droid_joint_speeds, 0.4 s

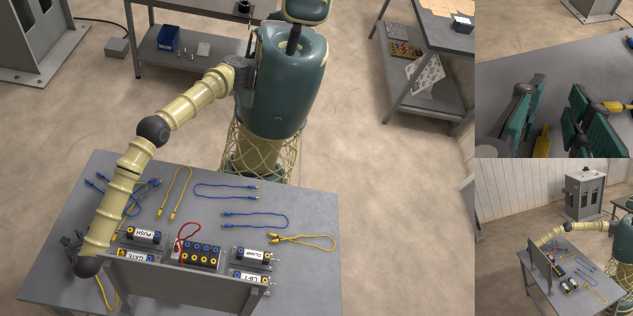R joints 101 31 15 41 -66 -93 -50, 799 -749 36, -58 -54 -61, -69 73 0, 30. Torso joints 640. Base. Camera 1300 -245 1299, -61 5 -79, -6 99 11

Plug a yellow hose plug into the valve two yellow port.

[0.05, -0.07, 0.03, -0.10, 0.08, -0.10, -0.07, 0.65, 0.001, 0.000, 0.000, 0.000]
